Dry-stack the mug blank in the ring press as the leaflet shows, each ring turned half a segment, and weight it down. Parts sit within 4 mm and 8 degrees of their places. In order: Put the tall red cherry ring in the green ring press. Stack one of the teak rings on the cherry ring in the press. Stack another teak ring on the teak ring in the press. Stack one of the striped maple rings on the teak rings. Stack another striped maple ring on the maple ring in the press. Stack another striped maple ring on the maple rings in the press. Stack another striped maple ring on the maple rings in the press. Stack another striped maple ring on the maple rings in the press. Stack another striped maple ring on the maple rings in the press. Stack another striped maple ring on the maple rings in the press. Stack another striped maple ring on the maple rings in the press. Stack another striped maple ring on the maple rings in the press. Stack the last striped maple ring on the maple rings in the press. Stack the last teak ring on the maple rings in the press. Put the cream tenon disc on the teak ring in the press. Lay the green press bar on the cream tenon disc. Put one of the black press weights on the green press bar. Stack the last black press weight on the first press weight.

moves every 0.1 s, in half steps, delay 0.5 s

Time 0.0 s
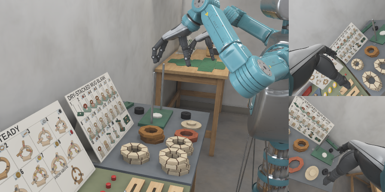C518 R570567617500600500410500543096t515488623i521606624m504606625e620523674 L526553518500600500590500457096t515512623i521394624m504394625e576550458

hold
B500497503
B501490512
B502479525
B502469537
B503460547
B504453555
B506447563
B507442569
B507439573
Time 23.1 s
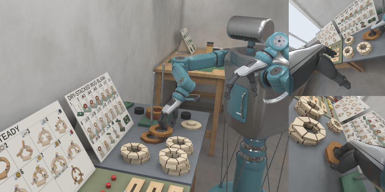C518 R534649593500600500417500445018t515531623i522564625m504565625e553592680 L594584527500600500597500525096t515512623i521394624m504394625e679570516

R491474575501538498500e491480535
R480480576501538498500e491464540
R470488579503538499500e493450545
R457496577502538501500e495446546
R450502574500534500500e498464545
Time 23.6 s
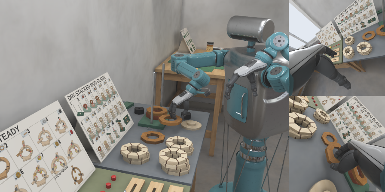C518 R548642609500600499402499479018t515531623i522564625m504565625e552589685 L594584527500600500597500525096t515512623i521394624m504394625e679570516

R450508559501526498500
R457508542501518498500
R473506525502510501500
R486504511
hold
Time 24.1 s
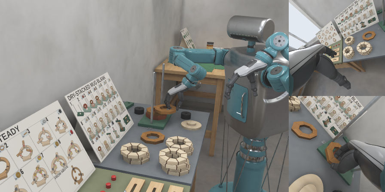C518 R543637627500600500401500510018t515531623i522564625m504565625e549580697 L594584527500600500597500526096t515512623i521394624m504394625e679570516

R499500502
hold
hold
hold
R498508499500502500500t501512496i499491497m500495498
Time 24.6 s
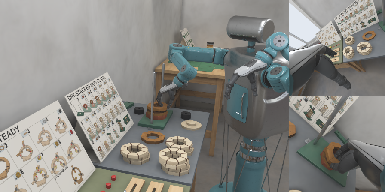C518 R533639640500600500404500528018t515531623i522564625m504565625e549579704 L594584527500600500597500526096t515512623i521394624m504394625e679570516

R497516501t500499500i500499500m500499500
R497516501i500501500m500501500
R498510499t500499500i500502500m500502500
R500506500t500499500i500502500m500503500
Rt500498500i500503500m500503500
Rt500491500i500508500m500508500
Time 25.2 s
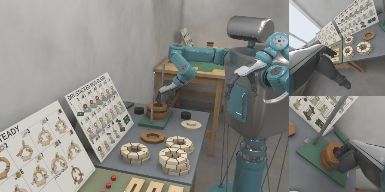C518 R532640640500600500404500529019t515531623i521564625m504565625e549579704 L594584527500600500597500525096t515512623i521394624m504394625e679570516

Ri500508500
Rt500493501
hold
hold
R500476500 L489520506t500495501i500505501m500506500
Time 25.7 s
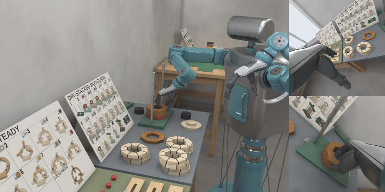C518 R532643640500600500404500529025t515528624i521567625m504568625e549581704 L594584527500600500597500525096t515512623i521394624m504394625e679570516

R495452502 L474542515502500501500t500489501i500511501m500511500
R478434515500498500500 L462562522t500489501i500512501m500512500
R458430525 L452576529t500487500i500512500m500512500
R438436536500496500500 L445584535t500488500i500511500m500512500
R421448542500494500500 L444586537t500488500i500511500m500512500
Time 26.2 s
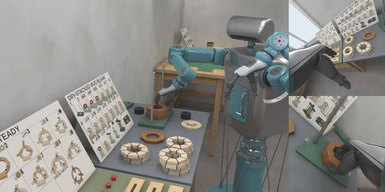C518 R532643640500600500404500529041t515519624i521575625m504575625e549581704 L594584527500600500597500525096t515512623i521394624m504394625e679570516

R412458542500494500500 L444584539t500488500i500511500m500512500
R406466540500494500500 L442582542t500497500i500501500m500501500
R405476541500494500500 L440580546499496502500t500488499i500507499m500503499
R407482547499494502500 L441578550499490502500t500499500i500504500m500504500
R420486563499496502500 L440574557498486499500t500497500
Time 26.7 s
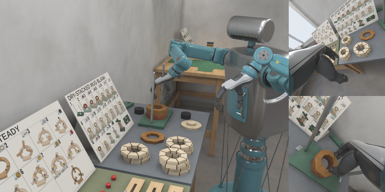C518 R524627645500600500404500527041t515519625i521575625m504575625e550572711 L584601533500600501597500525068t515495624i521412626m504411625e670578513

R432492579499496502500 L441570559498486499500t500497500i500503500m500501500
R448498589499496502500 L441564559499486502500t501486498i500509499m500503499
R462500586499496502500 L446558557499486502500t500501500i500499500m500501500
R475500572 L458552545500490500500i500497500
R484502556500498500500 L475546528500494500500t499507501
